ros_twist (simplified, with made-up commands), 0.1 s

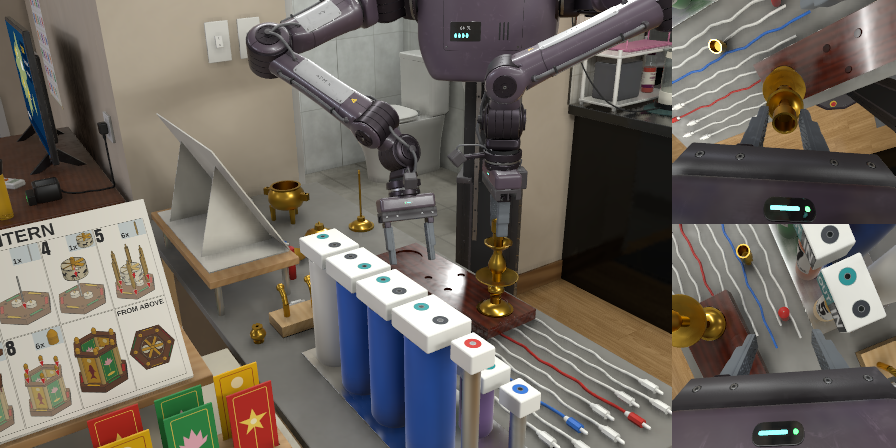R 413 -85 155, 37 21 -91, 50 -87 0, 68. L 370 76 219, 0 0 -100, -94 -35 0, 38. Base. Camera 1552 199 733, -86 -33 -39, -34 94 -5

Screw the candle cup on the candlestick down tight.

right_twist: {linear: {x: -0.001, y: 0.003, z: 0.001}, angular: {x: 0.00, y: 0.00, z: 0.00}}
right_gripper: {position: 0.068}
left_twist: {linear: {x: -0.005, y: -0.002, z: 0.001}, angular: {x: -0.01, y: 0.01, z: 2.06}}
left_gripper: {position: 0.038}
cmd_vel: {linear: {x: 0.000, y: 0.000}, angular: {z: 0.00}}
